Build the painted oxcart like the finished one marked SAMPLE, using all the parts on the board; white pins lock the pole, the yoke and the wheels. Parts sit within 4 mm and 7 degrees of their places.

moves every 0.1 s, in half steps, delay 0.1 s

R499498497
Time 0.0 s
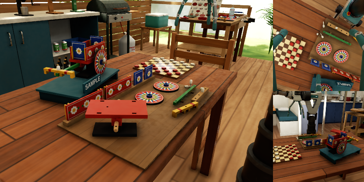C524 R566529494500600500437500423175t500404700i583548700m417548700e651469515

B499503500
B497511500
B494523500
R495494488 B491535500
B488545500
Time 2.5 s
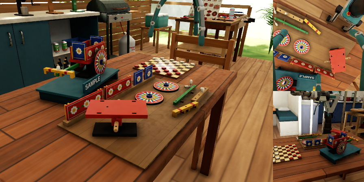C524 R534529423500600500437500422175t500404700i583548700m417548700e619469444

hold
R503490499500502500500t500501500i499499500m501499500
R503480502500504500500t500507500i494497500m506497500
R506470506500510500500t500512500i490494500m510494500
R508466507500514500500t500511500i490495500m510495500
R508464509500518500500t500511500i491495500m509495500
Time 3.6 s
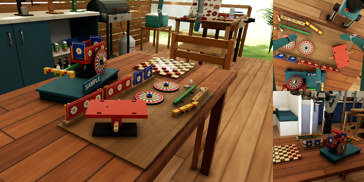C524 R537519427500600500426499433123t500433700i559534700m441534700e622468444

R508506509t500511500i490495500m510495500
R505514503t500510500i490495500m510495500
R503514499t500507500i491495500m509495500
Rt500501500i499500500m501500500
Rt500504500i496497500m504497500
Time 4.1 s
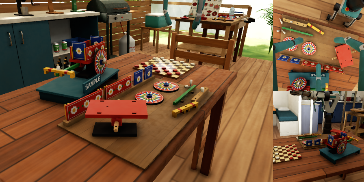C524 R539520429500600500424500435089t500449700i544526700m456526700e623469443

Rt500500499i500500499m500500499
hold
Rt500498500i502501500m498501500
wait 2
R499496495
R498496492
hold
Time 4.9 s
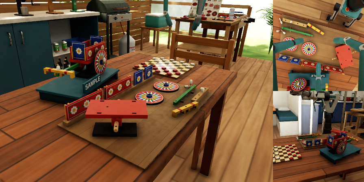C524 R539521429500600500424500435091t500448699i545526699m455526699e623469443

hold
R500496496
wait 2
R495508504t500504500i497498500m503498500
R489522512t500510500i492495500m508495500
R476548526500496500500t500512500i490494500m510494500
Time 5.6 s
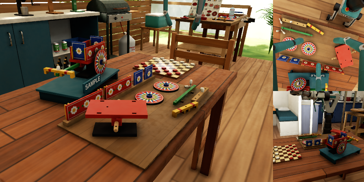C524 R538521429500600500424500435086t500451699i543525699m457525699e623469444

R466572538502492501500t500512500i490494500m510494500
R457594547502490501500t500512500i490494500m510494500e486524508
R453608554502486501500t500512500i490494500m510494500e476524509
R451616557502486501500t500505500i490494500m510494500e471524511
R450620559502484501500t500508498i490495498m510495498
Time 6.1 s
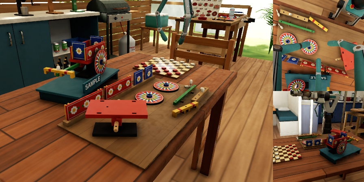C524 R530538438500600500429500430046t500472700i526515700m474515700e617473446

R451620557501484503500t500502500i499500500m501500500
R452622555501486503500t500503499i496498499m504498499
R453622554502490501500t500511497i484491495m516491495
R454622552502494501500t500502500i497498500m503498500
R460618546502496501500t500496502i506503502m494503502e448536507
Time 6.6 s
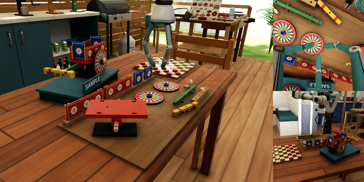C524 R520564450501600499436500424016t500482697i511507696m489507696e607480448

R466610538
R478586526
R488560514
R494532506
R498514499
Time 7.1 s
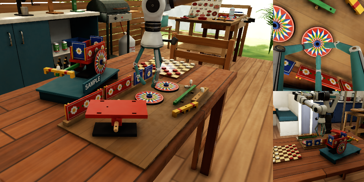C524 R514583457500600500437500423035t500476699i521512699m479512699e599486449

hold
hold
hold
R501510498
R501524498
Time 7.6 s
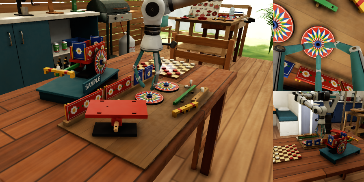C524 R514585458500600500437500423035t500476699i521512699m479512699e599486449

R501538498
R501544498
R501542498
R501534498
R501520498
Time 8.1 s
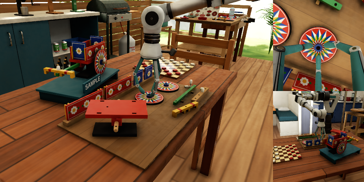C524 R514593458500600500437500423035t500476699i521512699m479512699e598490448

hold
hold
Rt500503500i498499500m502499500
Rt500505500i496498500m504498500
hold
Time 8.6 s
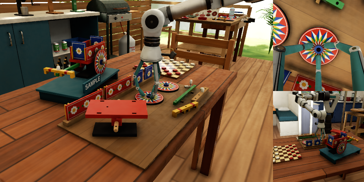C524 R514595458500600500437500423030t500478699i519511699m481511699e597490448

Rt500505500i496498500m504498500
Rt500505500i497498500m503498500
Rt500505500i497498500m503498500
Rt500505500i496498500m503498500
Rt500499500i501500500m504498500
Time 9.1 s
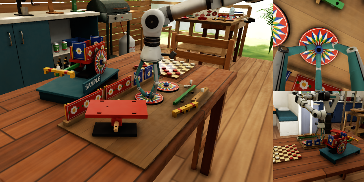C524 R514595458500600500437500423021t500484700i515509700m485508699e597490448

Rt500504498i495497498m505497498
Rt500511496i487492495m512493495
Rt500513496i484492495m513492495
hold
Ri486492495m514492495
hold
Ri485492494m515491494
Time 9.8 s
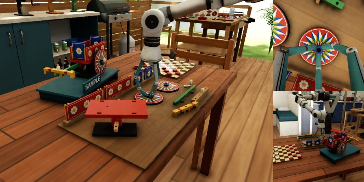C524 R514595458500600500437500423018t500486699i514508699m487508699e597490448

hold
Rt500512496m516491494
R499490497i484492494m516490493
R499480497t500513496m517490493
R499456490i483491493
R496428479m518489493
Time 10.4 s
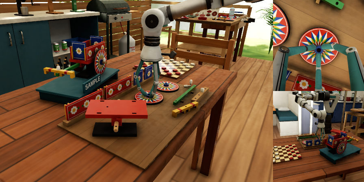C524 R514593458500600500437500423017t500486699i514508699m487508699e598489448

R491406456i482491493
R483398426t500513495m518489492e502460501
R475402398t500514495i480490492m520488491e490460501
R470412379t500515495e477464500
R470426367t500514495e468470500
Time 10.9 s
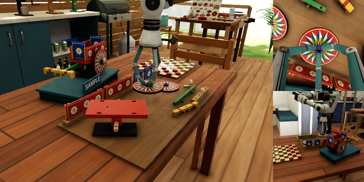C524 R511575446499600500437500423017t500486699i513508699m487508699e598482449

R469436362e453472498
R467452357
R465466353
R469492362
R474520381
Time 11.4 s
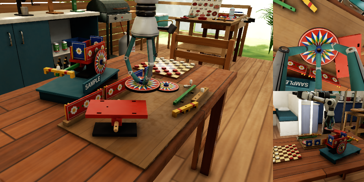C524 R504565417500600501437500423017t500486698i513508699m487508699e584477448

R483540414
R489546450
R495536476
hold
hold
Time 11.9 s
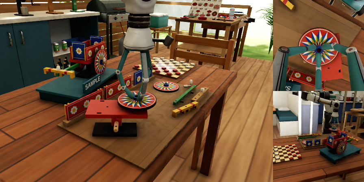C524 R501572404500600500437500423017t500486698i513508699m487508699e576481447

hold
hold
Rt500510497i484492494m516491493
Rt500503499i495497498m505497498
Rt500499500i501500500m499500500
Rt500499500i501501500m499500500
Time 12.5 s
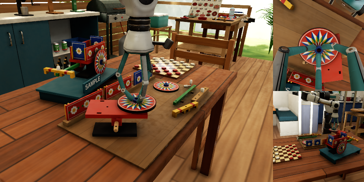C524 R501573404500600500437500423019t500485699i514508699m486509699e576481447

Rt500499500i501501500m499501500
Rt500498500i502501500m498501500
Rt500494500i504502500m495503500
Rt500493500i505502500
Ri504502500
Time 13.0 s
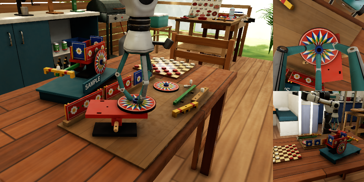C524 R501573404500600500437500423029t500480699i518511699m481511699e576481447

hold
R502496497t500499501
R502486497
R503474499497500501500
R506460510483496509500
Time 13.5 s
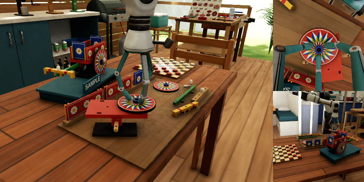C524 R501572403500600500437500423035t500476700i521512699m479512699e576481447

R513454526466492515500
R522462545447490525500
R530478561434486534500
R533494572426486541500
R532506576426486545500
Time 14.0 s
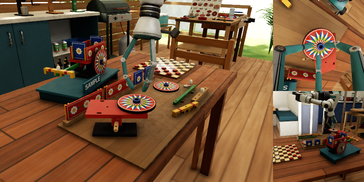C524 R505565410485592464446462425035t500476700i521512699m479512699e603488448

R532514576425488547500
R531522575426490548500e554568483
R529532570427492550500
R525542561429494551500
R517550539434496550500
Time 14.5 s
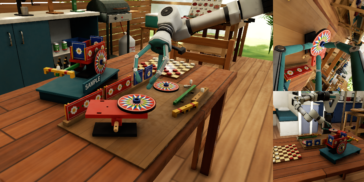C524 R510568422466552422472415456035t500476700i521512699m479512699e614503445

R507554520442496545500
R498546499458498533500
R495536488474500522500
R496518486487500511500
hold
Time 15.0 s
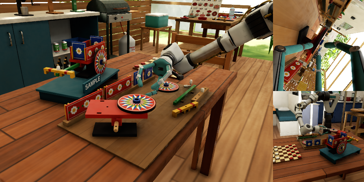C524 R510574423459518410493402484035t500476700i521512699m479512699e606520441

hold
hold
hold
R496500486
R490502478501500498500
R485504466
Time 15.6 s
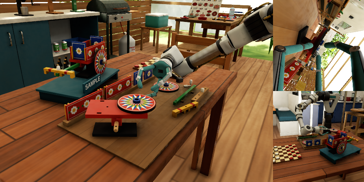C524 R509575422459517410493401484035t500476700i521512699m479512699e605520441

R483504461
R485504462
R488502468
R491502479
hold
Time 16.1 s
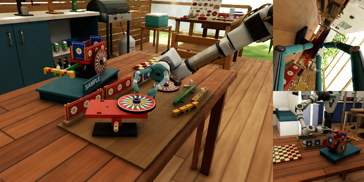C524 R506576416459518410493402484035t500476700i521512699m479512699e606521441

hold
Rt500504500i498499500m502499500
Rt500506500i496498500m504497500
Rt500506500i496498500
Rt500506500i496498500m504498500
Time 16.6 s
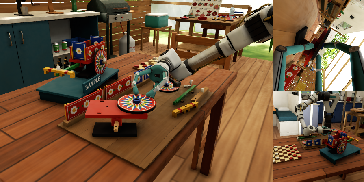C524 R506576415459518410493402484028t500481700i518511699m482510699e606521441

Rt500506500i496498500m504498500
Rt500506500i496498500m504498500
Rt500506500i496498500m504497500
Rt500506500i496497500m504497500
Rt500501499i496497500m504497500
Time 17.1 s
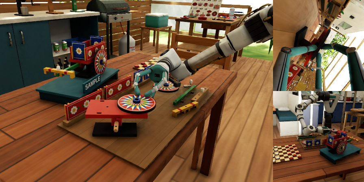C524 R506576415459518410493402484014t500489700i513508700m487508700e606521441

Rt500500499i496497500m505496500
Ri495496499m505496499
Ri495496499m506495499
Ri495496499m506495499
Rt500505498i496496498m505496497
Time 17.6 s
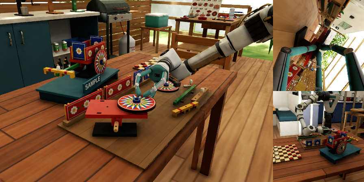C524 R506576415459518410493402484010t500488700i509507700m491507700e606521441

Rt500512496i490492495m511492494
Rt500517493i483487491m516487491
Rt500517493i482487491m518486491
R501498498
hold
hold
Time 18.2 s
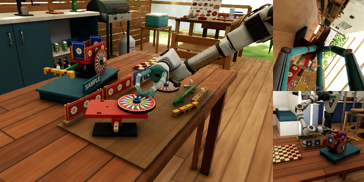C524 R506576415459517410493402484004t500490699i505507698m496507698e605521441

R500486496
R499472495501500498500
R494448483510500499500
R488432465523498497500
R479418440542496494500
R469414418561492491500
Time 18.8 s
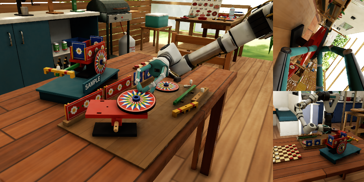C524 R505571413460522411492402480003t500491698i505506698m497506698e609517442

R462414397575488490500e509400524
R456418387582486490500
R454424379583484488500
R453432376584482486500
R448444373583478483500
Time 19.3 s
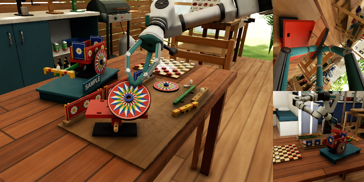C524 R497556392471569434489429430003t500491698i505506698m497506698e603494448

R447464375584478479500
R447500387582476478500e265390464
R454536404578478476500e263404435
R465564436566480478500e301434425
R478574466552484482500e351468430
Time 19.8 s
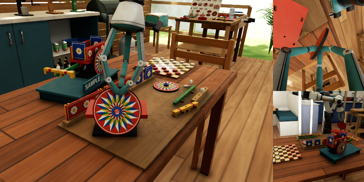C524 R488557372492598480497480402003t500491698i505506698m497506698e557473440

R490564490535488488500
R498548499
R501528503
hold
hold
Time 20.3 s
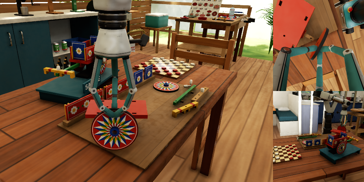C524 R487568371500600500503500400003t500491698i505506698m497506698e546473434

hold
R500498496
hold
R499500497503500499500
R500504500504502500500
R501506503505504499500
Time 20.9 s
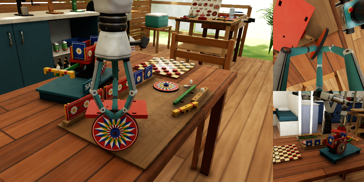C524 R487568371500600500503500400003t500491698i505506698m497506698e545473434

R500508504505504499500
R499508506505504499500
R499508506504502500500
R499506509504502500500
R501504510
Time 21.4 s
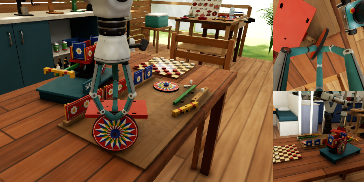C524 R487570373500600503500503400003t500491698i505506698m497506698e544473433

R500500512
R500498512
R499498513
R499498513
R501498514
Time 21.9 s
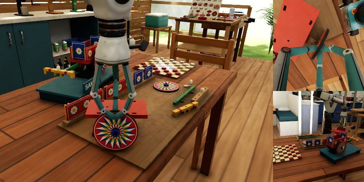C524 R486571376500600504500504400003t500490699i505506698m497506698e546473434

R502498513
R500496512
R500496512
R500496512
R499498513
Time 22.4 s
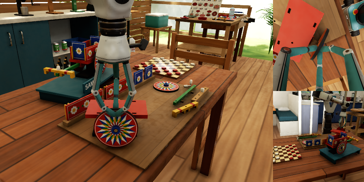C524 R486571379500600504500504400003t500491699i505506698m497506698e548473435

R499498513
R499498513
R500496512
R500496512
R500496507
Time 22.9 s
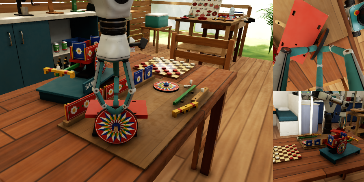C524 R486571383500600504500504400003t500491698i505506698m497506698e550474436

hold
hold
hold
R501498498t500509497i490492495m510492495
Rt500502499i498499499m502499499
Rt500499500i501500500m499500500
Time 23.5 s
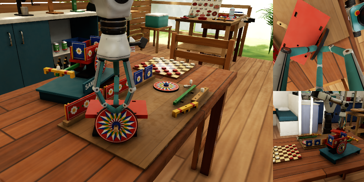C524 R486571384500600504500504400004t500490699i505506698m496506698e550474437

Rt500499500i501501500m499501500
Rt500499500i501501500m498501500
Rt500498500i502501500m498501500
Rt500492500i508503500m491503500
Rt500492500i509503500m490503500
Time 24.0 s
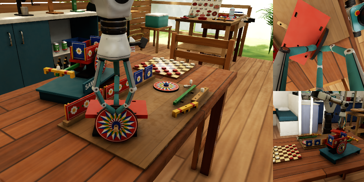C524 R486571384500600505500505400014t500485699i510509699m491509699e550474437

Ri507502501m492502501
Ri504500501m496500501
R499492497
R499480497
R502464501t500496501i504502500m496502500
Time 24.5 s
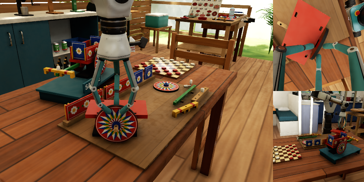C524 R486570384500600505500505400027t500479699i517510700m483510700e550473437

R507448511500502500500
R518442533500506500500
R534454570500512500500
R549474600499520502500
R560494624499530502500
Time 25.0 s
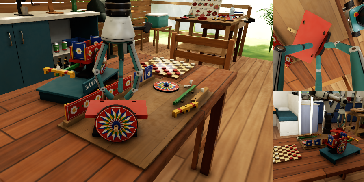C524 R491561393500600504494504400036t500476700i521512700m479512700e561469441

R566506637497536501500
R567516640497540501500
R567520640497540501500
R567524640499540502500e614514515
R568524638500540500500e608514509
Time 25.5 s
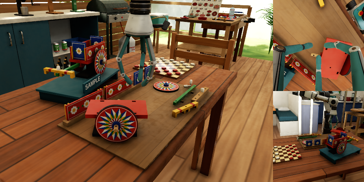C524 R503564419500600502470502405036t500476700i521512700m479512700e582473447

R568524638500540500500e595516504
R566524637498540499500e590520501
R567524640498538499500e577522498
R567524640500534500500e569522496
R567526640500526500500e556518495
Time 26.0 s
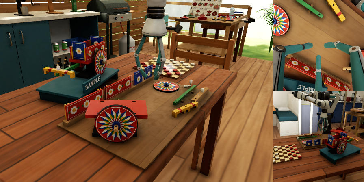C524 R517570449500600500445500417036t500476700i521512700m479512700e602476448

R567526640502518501500
R566532637
R563538631
R557544618
R547546594
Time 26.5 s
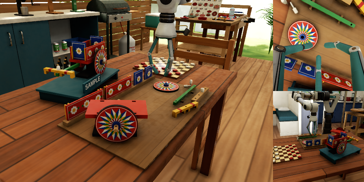C524 R531578480500600499436499423036t500476700i521512700m479512700e611481447

R533542563
R520534534
R508520514
hold
hold
